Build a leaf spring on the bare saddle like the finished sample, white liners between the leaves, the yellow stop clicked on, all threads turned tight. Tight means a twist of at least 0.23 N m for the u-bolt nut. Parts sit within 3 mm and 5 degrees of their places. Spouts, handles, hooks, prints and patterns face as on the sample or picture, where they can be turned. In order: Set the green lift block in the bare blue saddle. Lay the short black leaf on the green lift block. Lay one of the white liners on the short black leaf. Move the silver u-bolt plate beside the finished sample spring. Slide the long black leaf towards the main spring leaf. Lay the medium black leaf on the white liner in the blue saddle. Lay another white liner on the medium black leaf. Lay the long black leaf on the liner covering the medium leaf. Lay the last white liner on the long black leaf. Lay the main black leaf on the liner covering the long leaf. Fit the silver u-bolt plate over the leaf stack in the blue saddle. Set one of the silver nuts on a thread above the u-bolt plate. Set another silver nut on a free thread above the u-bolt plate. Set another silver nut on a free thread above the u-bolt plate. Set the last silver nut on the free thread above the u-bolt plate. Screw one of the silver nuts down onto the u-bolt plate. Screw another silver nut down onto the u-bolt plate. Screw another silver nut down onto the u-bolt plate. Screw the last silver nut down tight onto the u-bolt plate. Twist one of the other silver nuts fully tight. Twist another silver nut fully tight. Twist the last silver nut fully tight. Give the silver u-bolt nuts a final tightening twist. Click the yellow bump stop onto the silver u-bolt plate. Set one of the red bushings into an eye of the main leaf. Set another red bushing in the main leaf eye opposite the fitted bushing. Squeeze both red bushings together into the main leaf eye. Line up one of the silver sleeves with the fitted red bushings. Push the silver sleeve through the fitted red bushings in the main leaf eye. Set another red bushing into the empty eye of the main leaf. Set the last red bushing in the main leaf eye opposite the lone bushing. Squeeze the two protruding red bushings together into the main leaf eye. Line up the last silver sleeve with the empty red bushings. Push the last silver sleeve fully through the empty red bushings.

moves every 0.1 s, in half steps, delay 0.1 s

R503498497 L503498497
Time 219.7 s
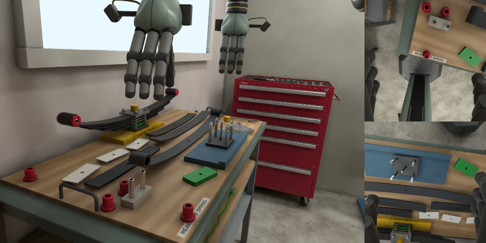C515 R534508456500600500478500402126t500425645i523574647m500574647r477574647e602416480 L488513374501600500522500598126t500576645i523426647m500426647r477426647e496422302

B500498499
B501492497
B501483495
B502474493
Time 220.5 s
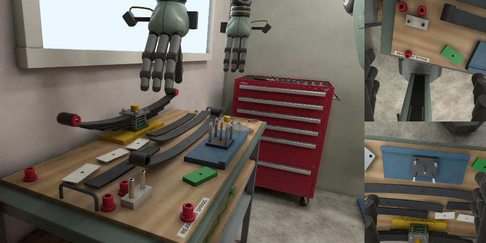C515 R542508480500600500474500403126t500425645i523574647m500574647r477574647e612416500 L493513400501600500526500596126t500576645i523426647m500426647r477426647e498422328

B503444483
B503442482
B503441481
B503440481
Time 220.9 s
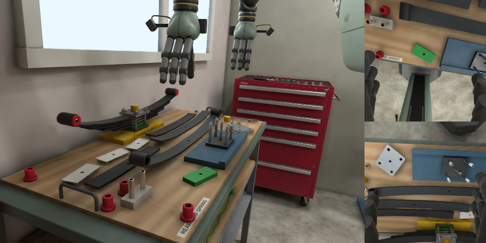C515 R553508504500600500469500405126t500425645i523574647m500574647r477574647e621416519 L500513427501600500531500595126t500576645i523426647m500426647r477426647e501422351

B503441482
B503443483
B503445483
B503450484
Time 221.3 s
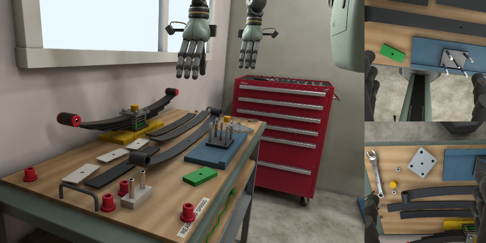C515 R568508536500600500464500407126t500425645i523574647m500574647r477574647e639416549 L511513462501600500537500593126t500576645i523426647m500426647r477426647e508422390

B503456486
B503462488
B502469490
B501477493
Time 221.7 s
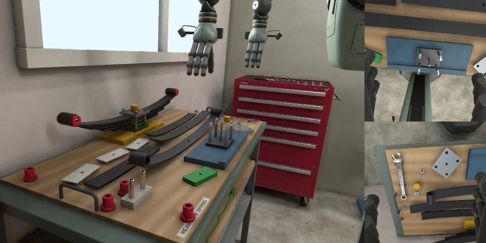C515 R579508554499600500460499408126t500425645i523574647m500574647r477574647e649416564 L518513483501600500540500592126t500576645i523426647m500426647r477426647e512422410

B501485495
B501493498
hold
hold
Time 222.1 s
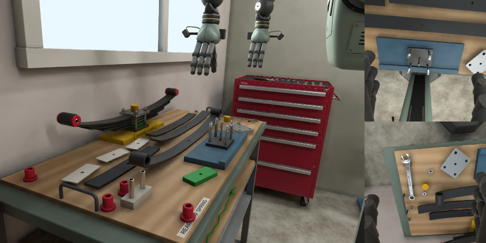C515 R581508558500600500459500409126t500425645i523574647m500574647r477574647e652416568 L520513487501600500541500591126t500576645i523426647m500426647r477426647e513422415

hold
hold
hold
E505500
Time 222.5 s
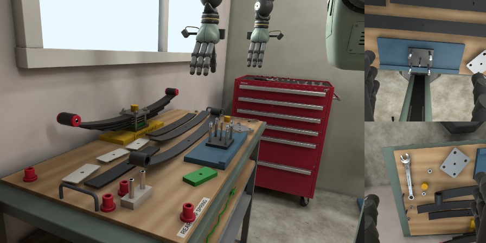C515 R581508558500600500459500409126t500425645i523574647m500574647r477574647e652416568 L520513487501600500541500591126t500576645i523426647m500426647r477426647e514422416

L500498496 E526501
E558502
E589502
E609503
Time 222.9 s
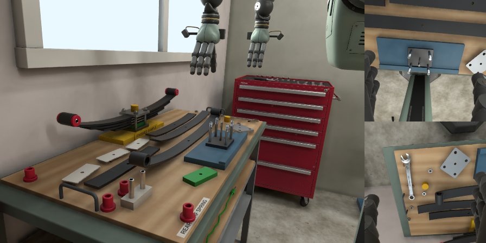C515 R581508558500600500459500409126t500425645i523574647m500574647r477574647e652416568 L520513487501600500541500591126t500576645i523426647m500426647r477426647e513422415

E610503
E592502
E559501
hold
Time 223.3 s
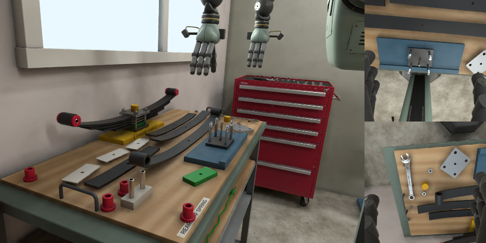C515 R581508558500600500459500409126t500425645i523574647m500574647r477574647e652416568 L520513487501600500541500591126t500576645i523426647m500426647r477426647e513422415

hold
hold
hold
hold
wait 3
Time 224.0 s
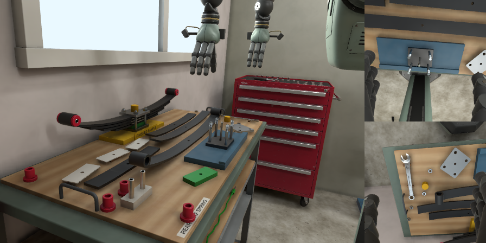C515 R581508558500600500459500409126t500425645i523574647m500574647r477574647e652416568 L520513487501600500541500591126t500576645i523426647m500426647r477426647e513422415

R504498498
R504498500
R505500502499500503500
R506500504497500503500e513508501
R509500505497500503500e515506500
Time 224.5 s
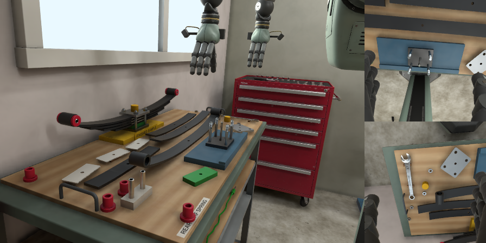C515 R582508559498600499459498409126t500425645i523574647m500574647r477574647e655418568 L520513487501600500541500591126t500576645i523426647m500426647r477426647e513422415

R509500505495502504500e516510502
R510502507495502504500e519516503
R510504507496500506500e521520504
R510506507494498507500e523522503
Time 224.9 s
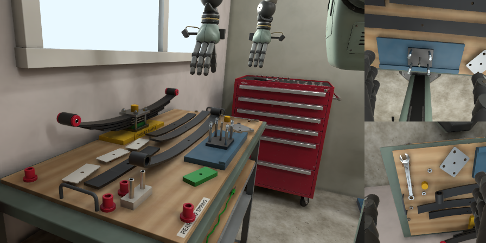C515 R583509561494600495459493409126t500425645i523574647m500574647r477574647e660421569 L520513487501600500541500591126t500576645i523426647m500426647r477426647e513422415

R509508505493498508500e523524503
R508510503493498508500
R506512499493496508500
R503516497491494509500
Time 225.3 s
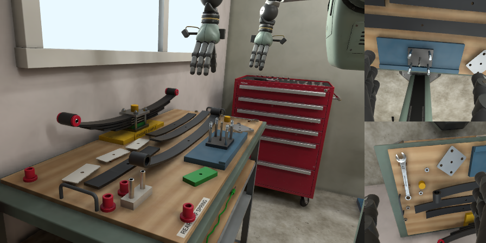C515 R584511562489599489462485409126t500425645i523574647m500574647r477574647e666428570 L520513487501600500541500591126t500576645i523426647m500426647r477426647e513422415

R500518496491494509500e517542508
R499518492489492509500e515546509
R494520487490490511500e510548508
R489522481490488511500e505552511
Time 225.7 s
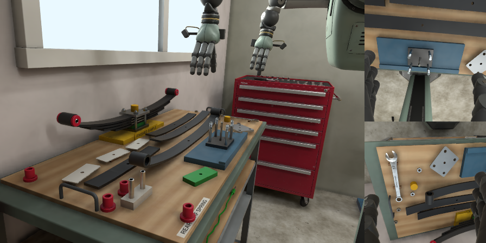C515 R583516561482596480469475408126t500425645i523574647m500574647r477574647e670437571 L520512487501600500541500591126t500576645i523426647m500426647r477426647e513422415

R483522477490486511500e499556513
R480522474491484513500e492560512
R476522471491480513500e489558514
R470520467491478513500e478552514
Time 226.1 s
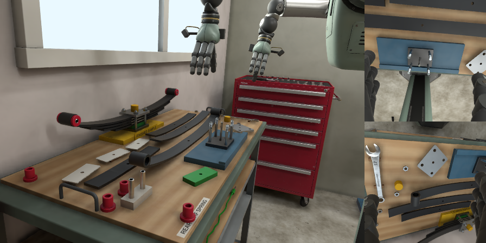C515 R579521556477592470483465408126t500425645i523574647m500574647r477574647e669449573 L520512487501600500541500591126t500576645i523426647m500426647r477426647e513421415

R468520462492476512500e470550516
R464518459492474512500
R463514457495472513500
R462512455497472512500e456534513 Le502500504
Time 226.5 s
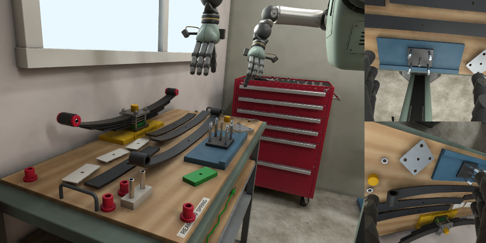C515 R570525548475588459506460409126t500425645i523574647m500574647r477574647e662459576 L520513487501600500541500591126t500576645i523426647m500426647r477426647e513422415

R461510458499470512500e451526513
R458506455501466513500e439522516
R463506457502466510500e439510514
R467504460506466508500e439502510
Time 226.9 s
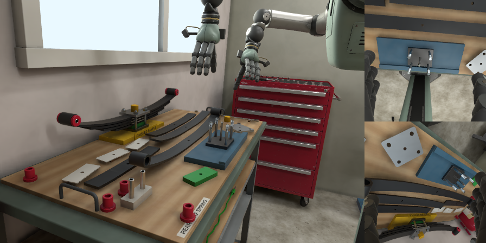C515 R562528539479586454531461413126t500425645i523574647m500574647r477574647e651463579 L520513487501600500541500591126t500576645i523426647m500426647r477426647e514421415

R467500466509468509500e439494510
R472500471509468509500e441492509
R476498476510468507500e443484504
R478498481513468505500e440474503
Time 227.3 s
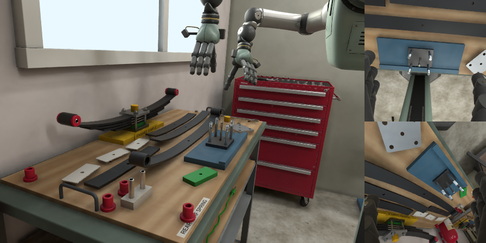C515 R555528533485588455554469422126t500425645i523574647m500574647r477574647e638461581 L520513487501600500541500591126t500576645i523426647m500426647r477426647e514421415

R479496487515470504500e442470502
R481496493515470504500e446468498
R487494499517472503500e454458496
R488492508519474503500e458456495
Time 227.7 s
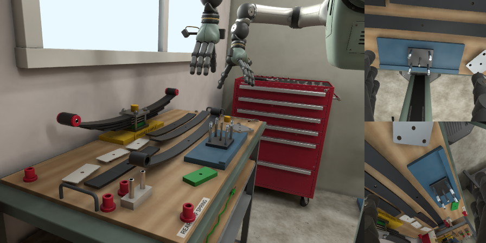C515 R551528532492593463572480433126t500425645i523574647m500574647r477574647e627453580 L520513487501600500541500591126t500576645i523426647m500426647r477426647e514421415

R490490511519476503500e461458491
R491490515518478501500e465452490
R494488520518480501500e467450486
R495486524518484501500e475458487
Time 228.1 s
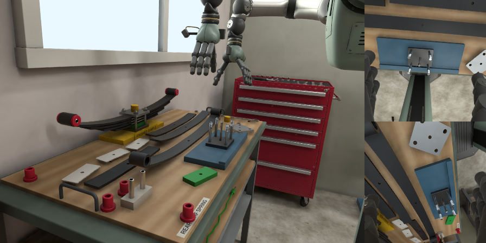C515 R549526536496597475582489444126t500425645i523574647m500574647r477574647e620443578 L520513487501600500541500591126t500576645i523426647m500426647r477426647e514421415

R496484526518486501500e476458485
R497484528517486499500e478460486
R499482527517488499500e480462485
R500484524515490500500e485464485
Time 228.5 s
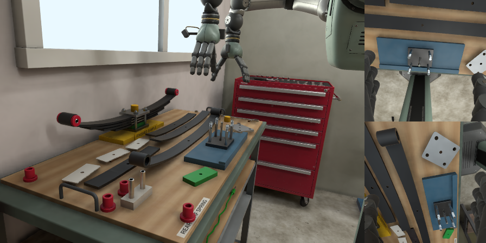C515 R548523543499599487588495452126t500425645i523574647m500574647r477574647e617434575 L520513487501600500541500591126t500576645i523426647m500426647r477426647e514421415

R500484524513490499500e487466486
R501484522513492499500e488474488
R502484519511494500500e491476489
R502488514508496499500e493478490
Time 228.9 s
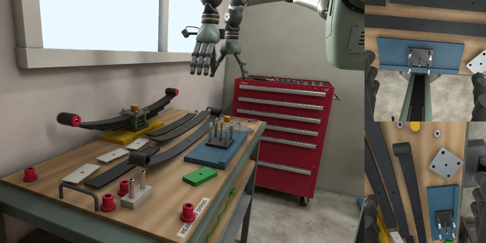C515 R548520549500600496591499458126t500425645i523574647m500574647r477574647e616427573 L520513487501600500541500591126t500576645i523426647m500426647r477426647e514421415

R500490511506496499500e491484491
R501492506504498500500
R502494504
hold
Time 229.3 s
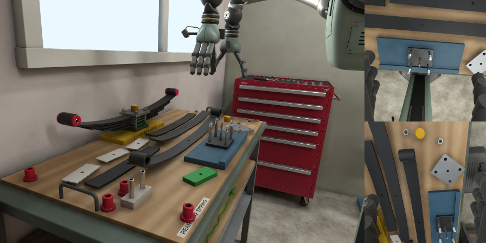C515 R548519551500600499591500459126t500425645i523574647m500574647r477574647e616425572 L520513487501600500541500591126t500576645i523426647m500426647r477426647e514421415

hold
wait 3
R501496493
hold
R502496495
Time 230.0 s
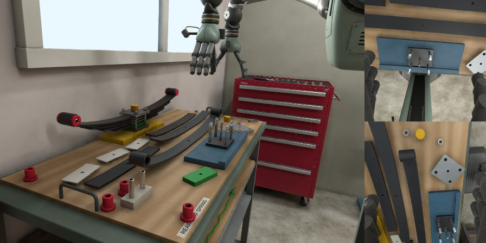C515 R548518551500600499591500459126t500425645i523574647m500574647r477574647e616425572 L520513487501600500541500591126t500576645i523426647m500426647r477426647e514421415

hold
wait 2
Li500497499r500497499
Li500489495r500489495
Li500480489r500480489
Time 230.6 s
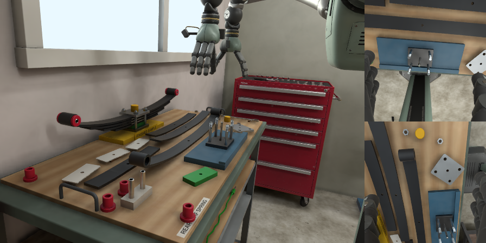C515 R548518551500600499591500459126t500425645i523574647m500574647r477574647e616425572 L520513487501600500541500591126t500576645i523422645m500426647r477422645e514421415

Li500481489r500481489
Li500484489r500484489
Li500488491r500488491
hold
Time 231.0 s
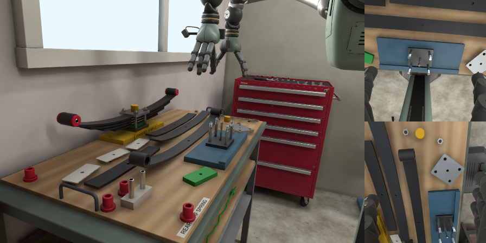C515 R548518551500600499591500459126t500425645i523574647m500574647r477574647e616425572 L520513487501600500541500591126t500576645i523401632m500426647r477401632e514421415

hold
L501510482500492500500t500499500m500501500e496500491
L499524463500482500500t500496500m500504500e492498477
L498538442500474500500t500492500m500508500e482510460
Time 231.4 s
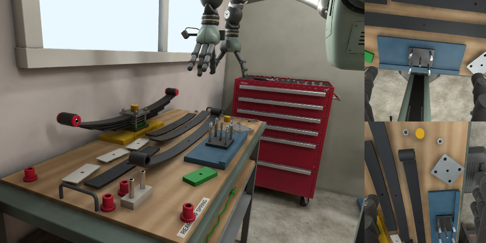C515 R548518551500600499591500459126t500425645i523574647m500574647r477574647e616425572 L520515484501600500535500594126t500574645i523397629m500428647r477397629e513421413

L498548426500466500500t500490500m500510500e472526447
R500498496 L497558416500460500500t500489500m500510500
L498562413500458500500t500491500m500510500
L498562413500456500500t500493500m500510500
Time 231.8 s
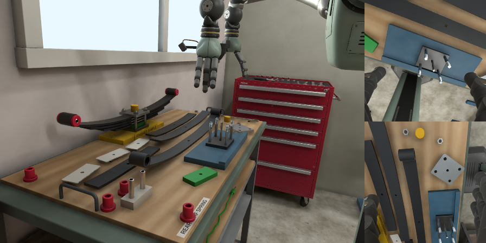C515 R548518550500600499591500459126t500425645i523574647m500574647r477574647e616425572 L519528467501600500507500600105t500562646i523397629m500440647r477397629e506428399

L497562411501456502500t500494500m500511500
L497562409501456502500t500494500m500511500
L497562411500458500500t500493499m500511500
L497562411498458501500t500493499m500511500
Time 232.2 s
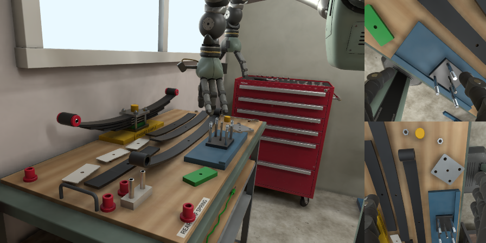C515 R548518550500600499591500459126t500425645i523574647m500574647r477574647e616425572 L518542448500600500473500596085t500555646i523397629m500453647r477397629e502439383

L498562413498456501500t500492499m500510500
L497562411500456500500t500492500m500505500
L498560413500458500500t500491500m500504500
L500554421500462500500t500491500
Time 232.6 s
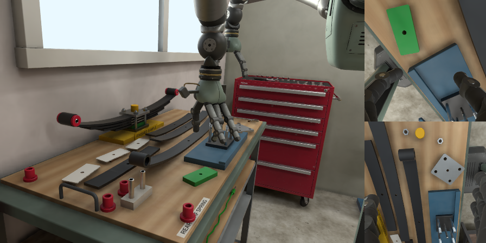C515 R548518550500600499591500459126t500425645i523574647m500574647r477574647e616425572 L517556429500600500443500582068t500547645i523397629m500462647r477397629e503449366

L499546435500468500500t500491500
L498532452498478501500t500493499i500502501m500516497r500502501
L500520471498486501500t500499500i500501500m500501500r500501500
L501508488t500498500
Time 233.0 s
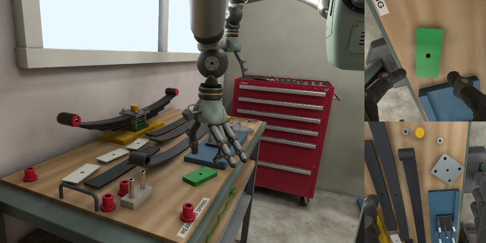C515 R548518550500600499591500459126t500425645i523574647m500574647r477574647e616425572 L516563418501600500429501570051t500539645i523399630m500471646r477399630e505454356

Li500498499r500498499
L502498499501500502500i500499500r500499500
L502498499
hold
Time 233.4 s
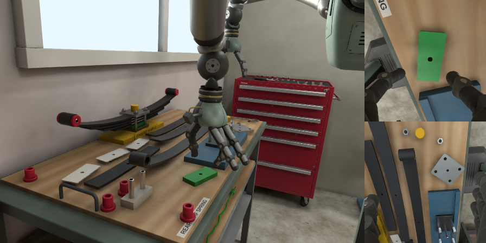C515 R548518550500600499591500459126t500425645i523574647m500574647r477574647e616425572 L516564418500600500428500570057t500539645i523397629m500464647r477397629e506455355

hold
hold
L502498499
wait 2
L496514500
L492528501
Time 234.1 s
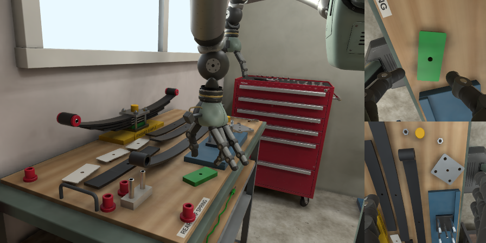C515 R548518550500600499591500459126t500425645i523574647m500574647r477574647e616425572 L516565418500600500428500570057t500538645i523398629m500464647r477398630e505455356

L491536500
L493538499
L497534499
L502526499500500500500
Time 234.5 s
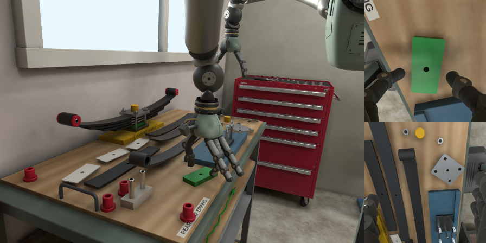C515 R548518550500600499591500459126t500425645i523574647m500574647r477574647e616425572 L514573418500600500428500570057t500538645i523398630m500464647r477398630e505460357

L502516499
L502508499
L502504499
hold
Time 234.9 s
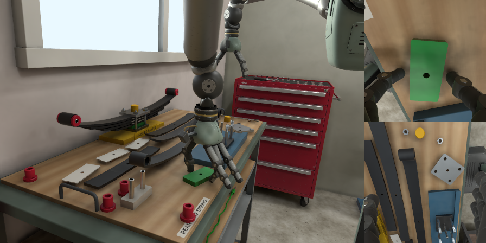C515 R548518550500600499591500459126t500425645i523574647m500574647r477574647e616425572 L514576418500600500428500570057t500538645i523398630m500464647r477398630e505462358

hold
Lt500498500m500502500
Lt500495500m500505500
Lm500505500
Lt500495500m500505500
Lt500495500m500506500
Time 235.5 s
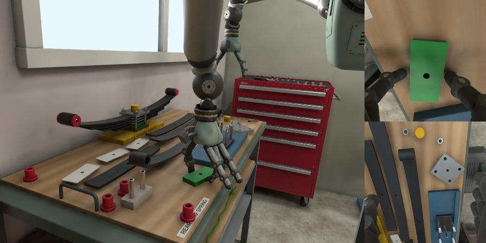C515 R548518550500600499591500459126t500425645i523574647m500574647r477574647e616425572 L514576418500600500428500570049t500535645i523398630m500468647r477398630e505462358

Lt500495500m500506500
Lt500495500m500506500
Lt500497499m500506498
Lt500489497i500502502m500518494r500502502
Lt500481494i500505505m500529489r500505505
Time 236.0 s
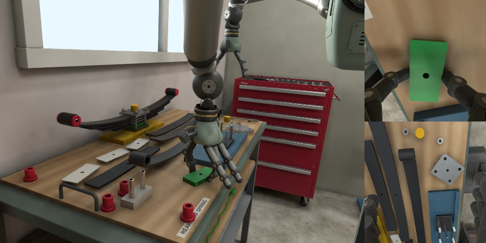C515 R548518550500600499591500459126t500425645i523574647m500574647r477574647e616425572 L514576418500600500428500570040t500531645i523398630m500473646r477398630e505462358

Lt500478493i500508506m500532487r500508506
Lt500477493i500507506m500532487r500507506
Lt500478493i500506505r500506505
Li500507504r500507504
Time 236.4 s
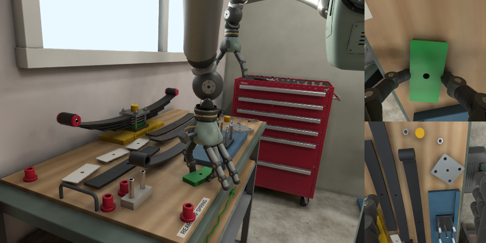C515 R548518550500600499591500459126t500425645i523574647m500574647r477574647e616425572 L514576418500600500428500570038t500530645i523406636m500474646r477406636e505462358

hold
L502494499
L502472499e499480498
L502448504e499466498
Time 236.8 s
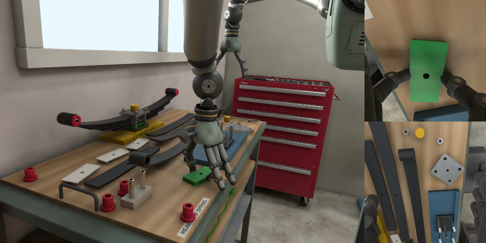C515 R548518550500600499591500459126t500425645i523574647m500574647r477574647e616425572 L514574418500600500428500570038t500530645i523416643m500474646r477416643e505460358

L508436523500496500500e496464515
L518438545500492500500
L525448566500490500500
L529458579500486500500
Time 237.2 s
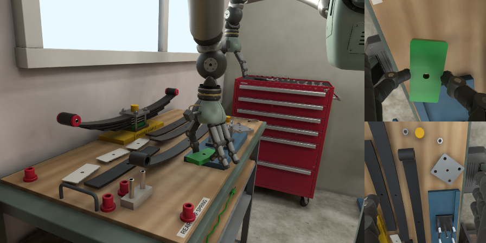C515 R548518550500600500591500459126t500425645i523574647m500574647r477574647e616425572 L517561427500600500425500566038t500530645i523416643m500474646r477416643e503453365

L531462583500486500500
L531460583500486500500e491478592
L530460581500486500500
L530460581500484500500
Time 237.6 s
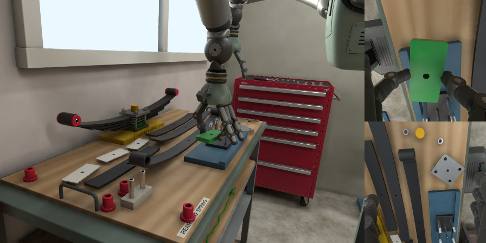C515 R548518550500600499591500459126t500425645i523574647m500574647r477574647e616425572 L524553446500600499418501557038t500530645i523416643m500474646r477416643e500449384

L532460580502484499500e506478583
L532462580502486499500e514458586
L530462581500486500500e519460586
L529464579500486500500e523474580
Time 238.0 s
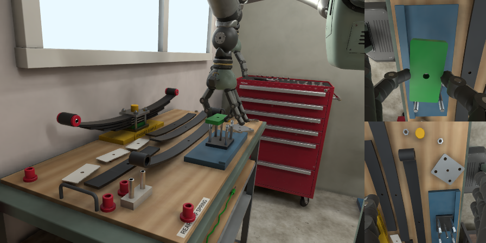C515 R548518550500600500591500459126t500425645i523574647m500574647r477574647e616425572 L529545462501600500413501549038t500530645i523416643m500474646r477416643e502444399

L527474571503488501500
L522492558503490501500
L512518532
L505538506500498500500
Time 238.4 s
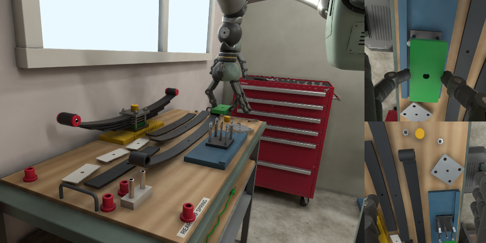C515 R548518551500600499591500459126t500425645i523574647m500574647r477574647e616425572 L535543477500600500409500541038t500530645i523416643m500474646r477416643e507442416

L501530497
hold
hold
hold
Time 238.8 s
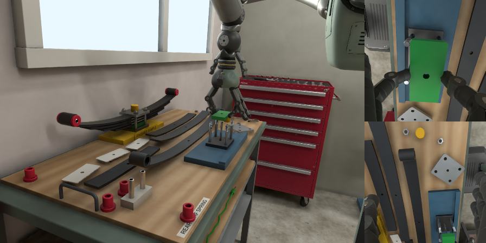C515 R548518550500600499591500459126t500425645i523574647m500574647r477574647e616425572 L535547477500600500409501540038t500530645i523416643m500474646r477416643e507445417

hold
hold
L500498496
hold
L502498495
